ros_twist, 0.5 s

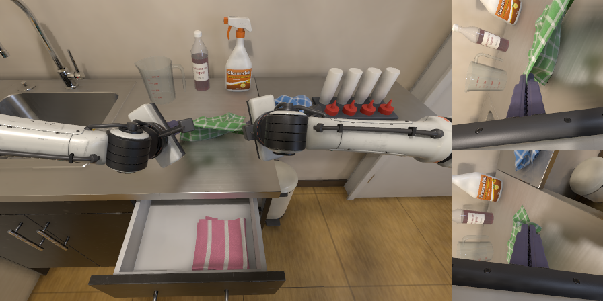R 603 -69 1002, 79 9 -60, -57 -23 -79, 2. L 603 133 1002, 86 -9 -51, -48 -49 -73, 2. Base. Head 0 46. Camera 151 0 1370, 70 0 -72, 0 -100 0

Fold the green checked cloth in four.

right_twist: {linear: {x: -0.070, y: 0.000, z: -0.044}, angular: {x: 0.01, y: 0.27, z: -0.06}}
right_gripper: {position: 0.004}
left_twist: {linear: {x: -0.073, y: -0.001, z: -0.046}, angular: {x: 0.17, y: 0.12, z: -0.10}}
left_gripper: {position: 0.003}
cmd_vel: {linear: {x: 0.000, y: 0.000}, angular: {z: 0.000}}
head: {pan: 0.00, tilt: 0.00}
